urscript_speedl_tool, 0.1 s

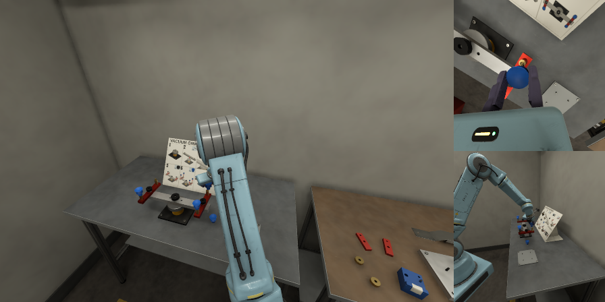R -75 553 662, -22 89 39, 88 0 48, 35. Base. Camera 746, 0 50 87, 100 0 0

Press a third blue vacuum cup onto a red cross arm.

speedl(in_tool([0.008, 0.000, 0.010, 0.00, 0.00, 0.00]), a=5)
rq_move(132)
set_base([0.000, 0.000, 0.00])
